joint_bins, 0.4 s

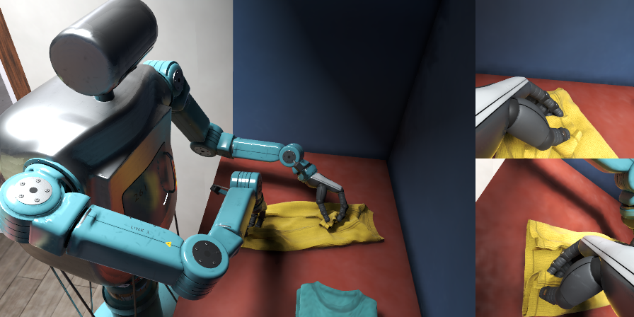R joints 73 -6 -97 85 -122 66 -157, 347 141 31, -9 -28 -96, 29 91 -29, 19, tips 15 30 124, 21 63 125, 4 64 125. L joints 16 25 -3 91 52 -43 32, 570 257 40, 29 -71 -64, -93 -37 0, 19, tips 15 -30 125, 22 -63 125, 4 -64 125. Torso joints 294. Base. Camera 531 -565 886, -23 74 -63, 95 31 1

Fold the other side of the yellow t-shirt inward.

126 136 128 138 118 118 133 85 128 125 128 128 132 128 128 132 128 128 129 128 128 130 128 127 87 128 132 128 128 124 128 128 124 128 128 128 128 128
